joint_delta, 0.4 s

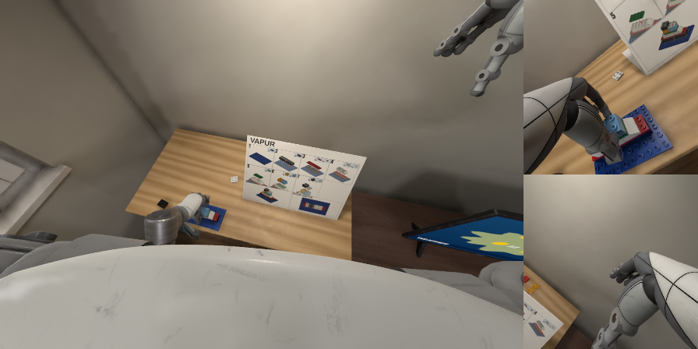R joints 50 80 -6 141 85 -104 66, 510 -320 574, -1 -1 -100, 100 0 -1, 104, tips 9 -10 133, 25 112 135, 7 113 135, -11 113 131. L joints -5 64 -66 133 -24 -59 81, 335 257 72, 1 1 -100, -99 15 0, 14, tips 16 -29 122, 19 -70 123, 7 -48 68, -11 -47 60. Torso joints 803. Base. Head 6 60. Camera 149 6 765, 48 5 -88, 10 -100 0

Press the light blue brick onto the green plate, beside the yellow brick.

R502499498499500499500500 L498493500484495510502486t503471489i505527486m500500500r500500500 B500500500
